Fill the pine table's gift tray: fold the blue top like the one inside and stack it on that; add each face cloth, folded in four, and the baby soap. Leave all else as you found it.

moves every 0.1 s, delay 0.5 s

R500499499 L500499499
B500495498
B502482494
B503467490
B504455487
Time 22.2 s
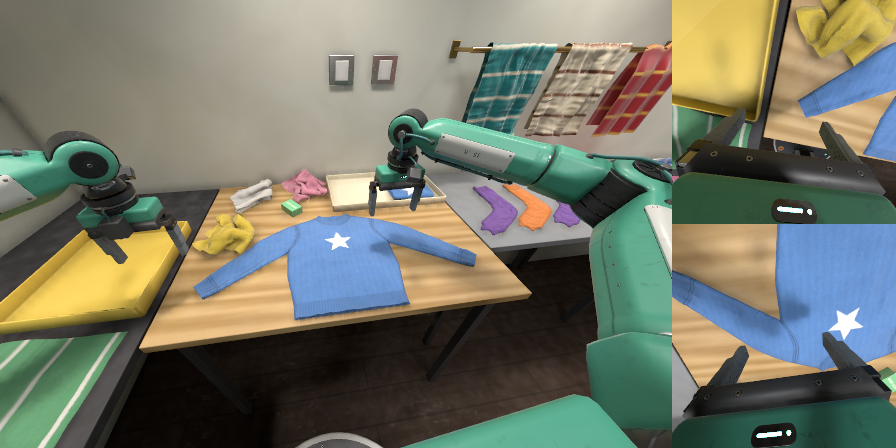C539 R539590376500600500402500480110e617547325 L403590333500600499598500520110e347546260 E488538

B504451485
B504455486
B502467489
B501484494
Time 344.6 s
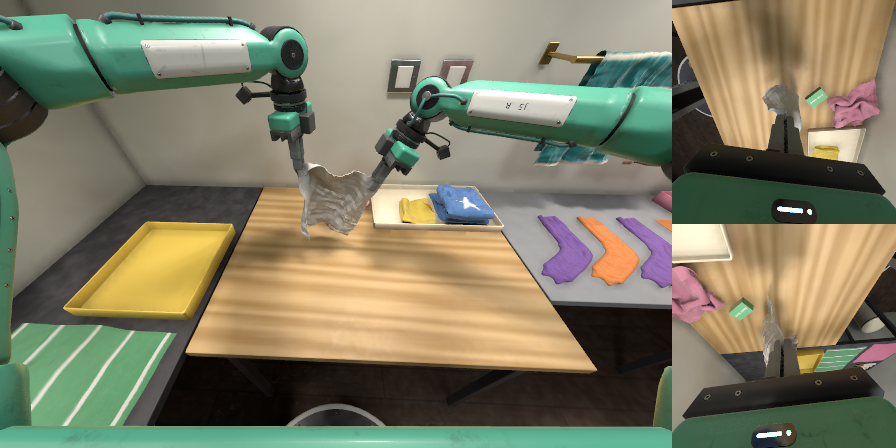C543 R522578366455589495510500400002e618526308 L478568370502600498529501596002e403511314 E500543

R503492503501502492500 L501504498500492501500e504500501
R501492502501502494500 L501503498501493501500
R501495500500501496500
hold
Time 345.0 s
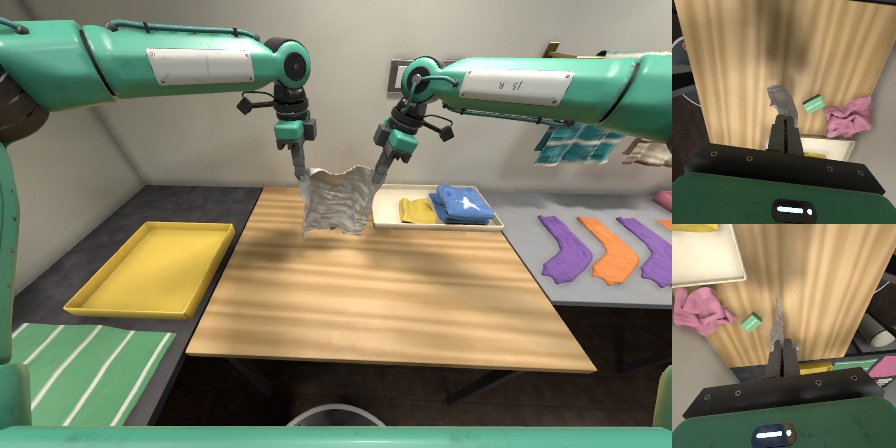C543 R524574368470595498505499400002e612518308 L479572370501600499512501599002e404511314 E500543

hold
hold
hold
hold
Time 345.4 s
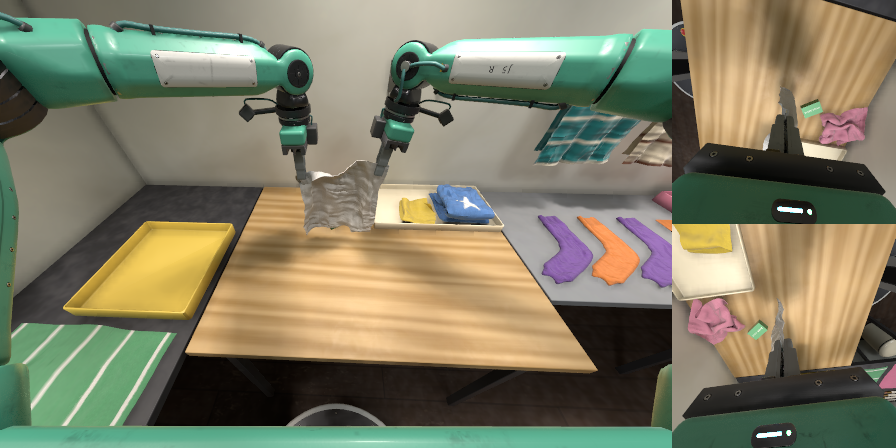C543 R526571370481598499501500400002e607513309 L479574369500600500500500600002e405510314 E500543

hold
hold
hold
hold
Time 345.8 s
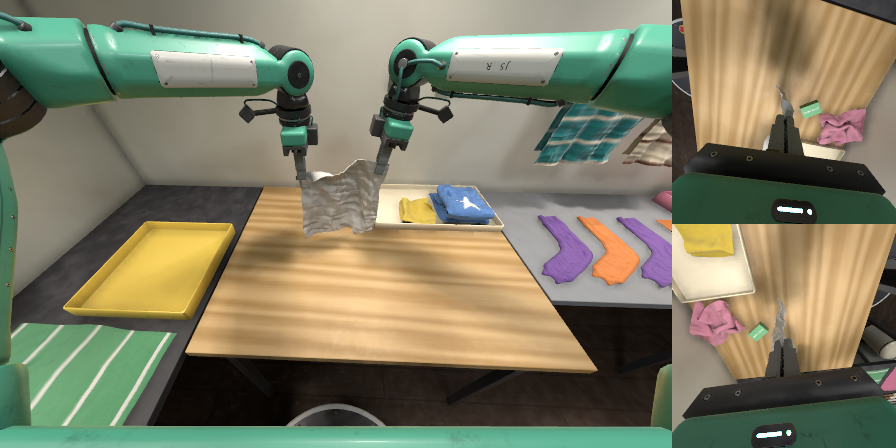C543 R526570370483599499501499400002e606512309 L479574369500600500499500600002e405510314 E500543

hold
hold
hold
hold
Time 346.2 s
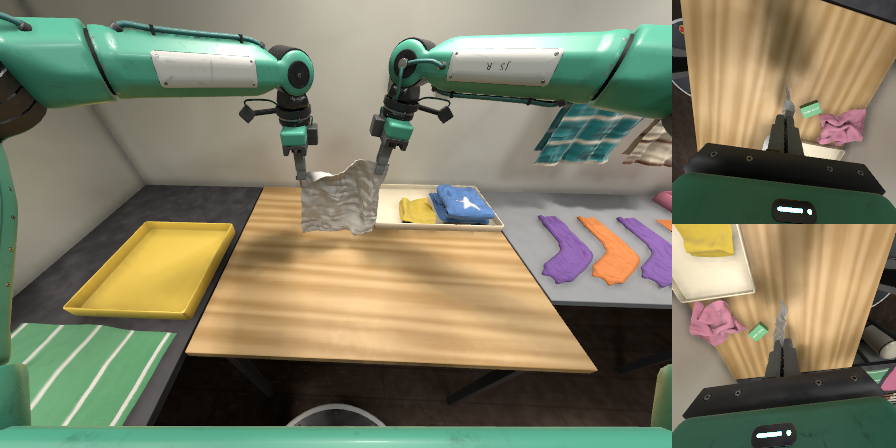C543 R526570370483599499501499400002e606512309 L479574369500600500499500600002e405510314 E500543

hold
hold
hold
hold
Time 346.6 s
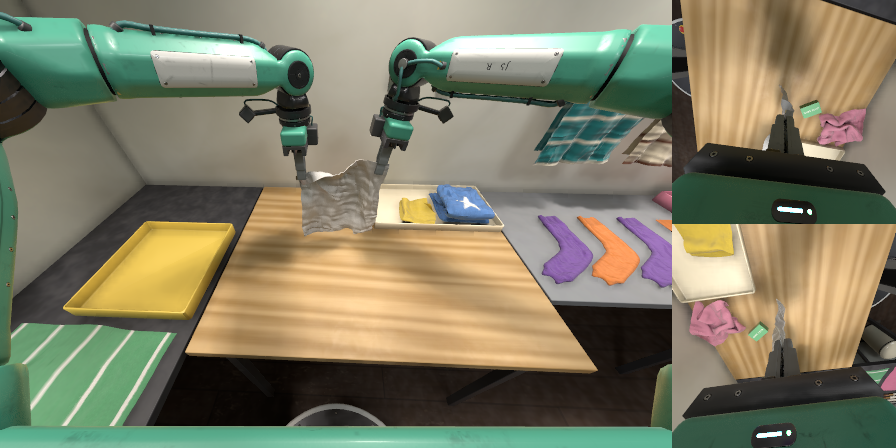C543 R526570370483599499501499400002e606512309 L479574369500600500499500600002e405510314 E500543

hold
hold
hold
hold
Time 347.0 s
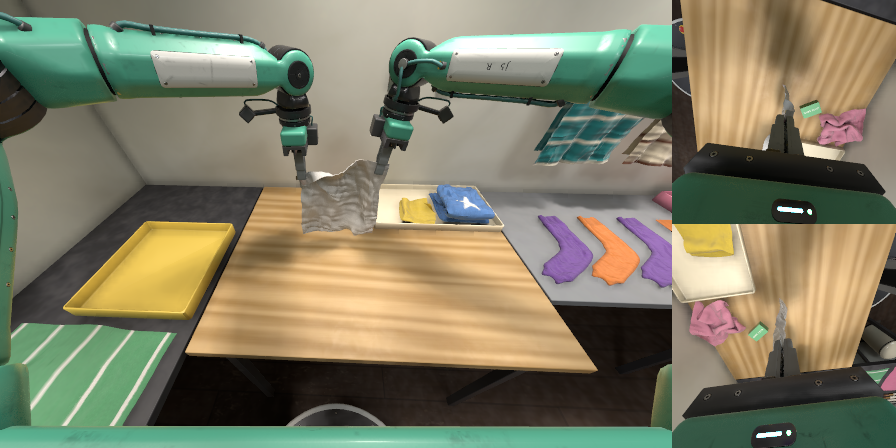C543 R526570370483599499501499400002e606512309 L479574369500600500499500600002e405510314 E500543

hold
hold
hold
hold
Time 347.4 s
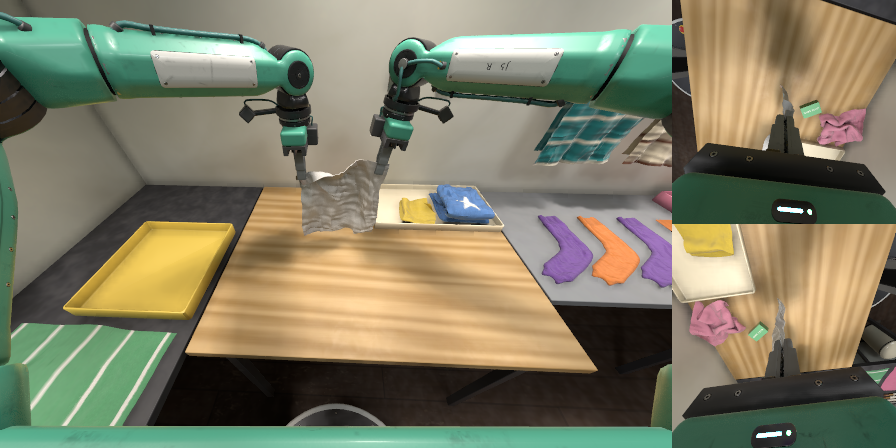C543 R526570370483599499501499400002e606512309 L479574369500600500499500600002e405510314 E500543

hold
hold
hold
hold
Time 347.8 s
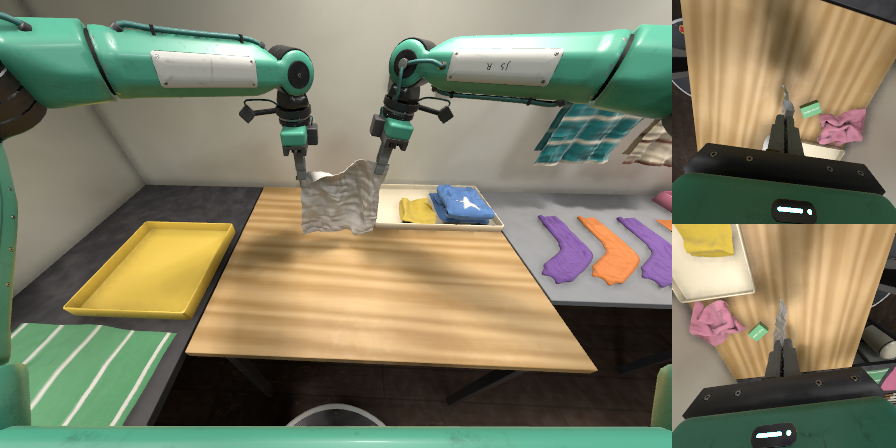C543 R526570370483599499501499400002e606512309 L479574369500600500499500600002e405510314 E500543

hold
hold
Le497516508
Le492529513
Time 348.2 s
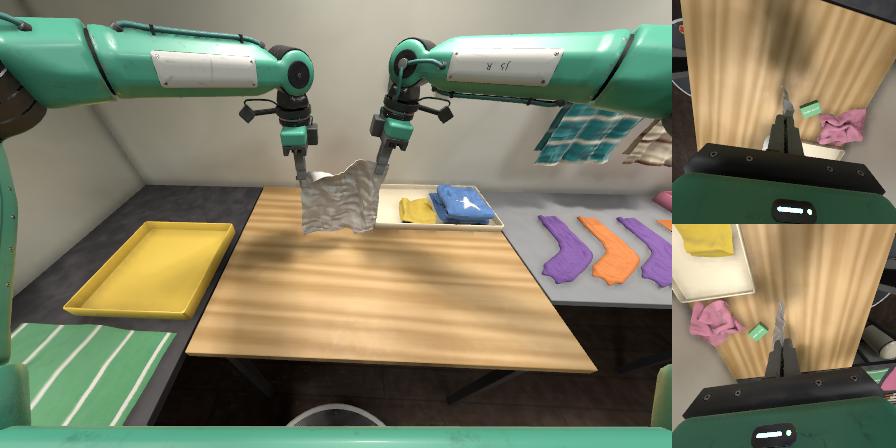C543 R526570370483599499501499400002e606512309 L479574369500600500499500600002e405510314 E500543

L499500499e492534514
Le494534513
Le497534513
Le499534512
Le501534511
